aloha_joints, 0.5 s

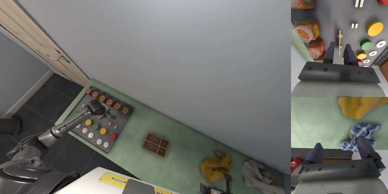R joints -6 91 -82 137 2 -45 88, 50 -399 171, 0 0 -100, 0 -100 0, 94. L joints -9 47 -24 112 37 -81 -79, 301 343 105, 0 0 -100, -92 38 0, 28. Torso joints 580. Base. Head 15 69. Camera 214 15 883, 35 9 -93, 26 -97 0
[-0.161, 0.826, -0.425, 1.962, 0.651, -1.414, -1.387, 0.30, -0.101, 1.593, -1.437, 2.385, 0.042, -0.790, 1.544, 1.00, 0.580, 0.000, 0.000, 0.000, 0.262, 1.199]

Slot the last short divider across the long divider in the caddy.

[-0.188, 0.855, -0.335, 1.825, 0.720, -1.323, -1.370, 0.30, -0.101, 1.591, -1.437, 2.383, 0.042, -0.791, 1.544, 1.00, 0.580, 0.000, 0.000, 0.000, 0.263, 1.199]
